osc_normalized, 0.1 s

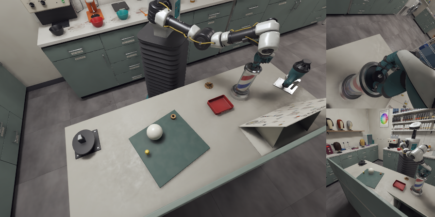R 643 -216 247, 0 0 -100, 27 96 0, 22, tips 15 29 124, 24 67 125, 6 65 125, -10 40 61, -21 40 55. Base. Camera 503 -1049 841, -28 50 -82, 90 44 -4

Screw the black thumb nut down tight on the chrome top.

[0.004, -0.001, 0.000, 0.002, -0.002, -0.188, 0.85, 0.005, 0.025, -0.012, -0.002, -0.012, -0.003, 0.002, -0.008, -0.001, 0.001, 0.006, -0.007, -0.005, -0.001, -0.010, 0.000, 0.000, 0.000]
